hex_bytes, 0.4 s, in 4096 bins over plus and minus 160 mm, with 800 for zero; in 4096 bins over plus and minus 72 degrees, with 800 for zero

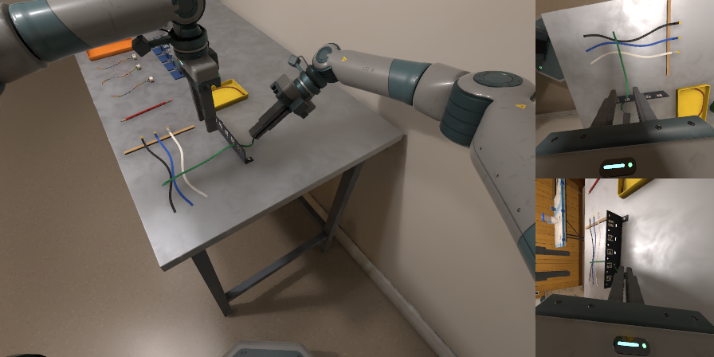R -33 513 566, -72 67 -21, 61 74 29, 6. L -144 421 507, 0 100 0, -54 0 84, 38. Camera 554, 0 79 62, 100 0 0

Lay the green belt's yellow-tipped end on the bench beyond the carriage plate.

7F884279086A882332F54801800800800800800B39
